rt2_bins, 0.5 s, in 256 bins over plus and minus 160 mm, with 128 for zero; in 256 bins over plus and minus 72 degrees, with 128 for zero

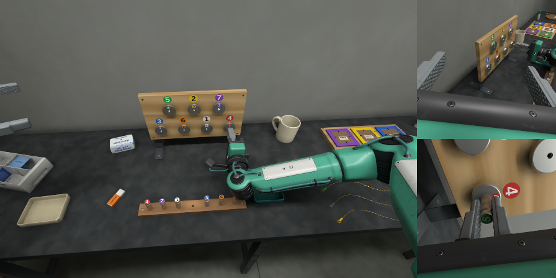R 634 -101 128, 100 3 0, 0 -3 100, 16. L 492 394 375, 58 -80 -17, -81 -55 -19, 110. Camera 135 -2 631, 69 -3 -73, -4 -100 0

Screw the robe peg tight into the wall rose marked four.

0 128 128 127 223 130 129 254 128 128 128 128 128 128 0
